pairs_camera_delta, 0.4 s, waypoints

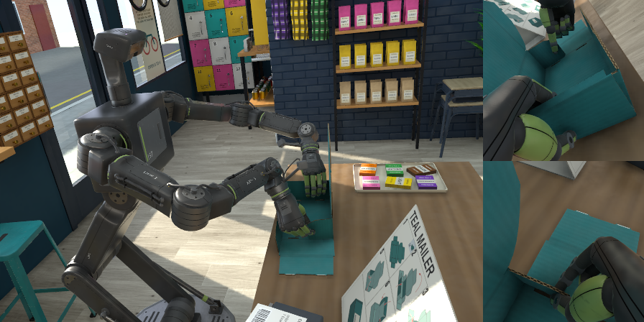R 207 207 1143, 63 60 50, -3 66 -75, 0, tips 16 36 123, 18 47 121, 6 45 62, -11 43 56, -22 41 51. L 238 112 1356, 8 98 20, 6 -20 98, 5, tips 16 -38 123, 22 -56 125, 5 -59 125, -12 -63 120, -28 -83 109. Base. Camera 1523, -12 -91 -40

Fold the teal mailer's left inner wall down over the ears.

R: position x=+0 y=+11 z=+5 rotation rx=+0.0 ry=-0.5 rz=+0.9 thumb thumb_x=+4 thumb_y=+31 thumb_z=-15 index index_x=+3 index_y=-18 index_z=-10 middle middle_x=+0 middle_y=+0 middle_z=+1 ring ring_x=+0 ring_y=+0 ring_z=+0 little little_x=+0 little_y=+0 little_z=+0 | L: position x=+2 y=+6 z=+1 rotation rx=+6.8 ry=-0.6 rz=-1.5 grip=-4 thumb thumb_x=+3 thumb_y=-29 thumb_z=-14 index index_x=-2 index_y=+14 index_z=-5 middle middle_x=+0 middle_y=+7 middle_z=-2 ring ring_x=+0 ring_y=+2 ring_z=+0 little little_x=+0 little_y=+1 little_z=+0 | base forward=+0 left=+0 turn_left=+0.0
